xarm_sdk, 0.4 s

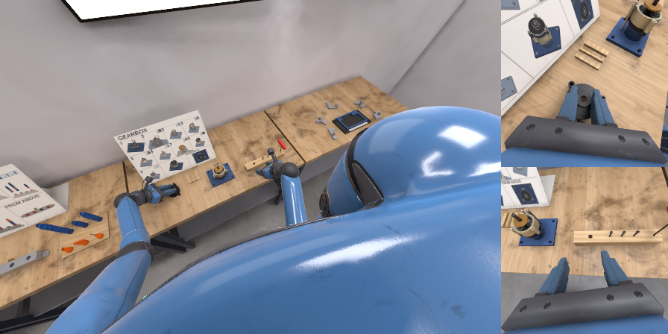R 443 -290 136, 63 11 -77, 17 -99 0, 60. L 608 183 40, 28 -67 -69, -92 -38 0, 27. Base. Camera 90 -31 881, 45 -24 -86, -47 -88 0
right.set_servo_cartesian([443.1, -289.8, 136.0, 179.9, -40.0, 9.6])
right.set_gripper_position(546)
left.set_servo_cartesian([608.1, 182.6, 39.5, 179.9, -46.5, -67.4])
left.set_gripper_position(242)
base.move(0.0, 0.0, 0.0)

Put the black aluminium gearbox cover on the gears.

right.set_servo_cartesian([443.0, -289.7, 136.0, 179.9, -40.0, 9.6])
left.set_servo_cartesian([607.3, 174.1, 61.7, 179.9, -46.5, -66.4])
left.set_gripper_position(0)
base.move(0.1, 0.0, 0.0)
